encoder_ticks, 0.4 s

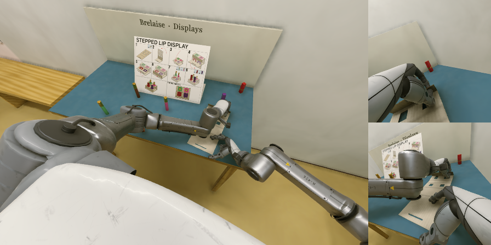R joints 34 40 -63 109 -145 32 -99, 445 58 19, -21 72 -66, 97 23 -6, 90, tips 11 6 134, 26 112 135, 14 111 134, -11 35 73. L joints 37 32 -69 88 -22 -51 101, 704 68 15, 45 -19 -87, -89 -2 -45, 0, tips 20 -51 121, 20 -64 123, 7 -49 67, -11 -47 60. Torso joints 779. Base. Camera 117 34 648, 52 28 -81, 48 -88 0
2435,2503,1331,3283,397,2409,918,90,11,6,134,26,112,135,14,111,134,-11,35,73,2471,2411,1266,3049,1796,1473,3192,0,20,-51,121,20,-64,123,7,-49,67,-11,-47,60,779,0,0,2048

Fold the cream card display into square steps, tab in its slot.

2449,2499,1315,3267,424,2416,917,91,11,6,134,25,112,135,7,113,135,-10,35,73,2471,2411,1266,3048,1795,1474,3192,0,20,-51,121,20,-64,123,7,-48,68,-11,-47,60,778,0,0,2048
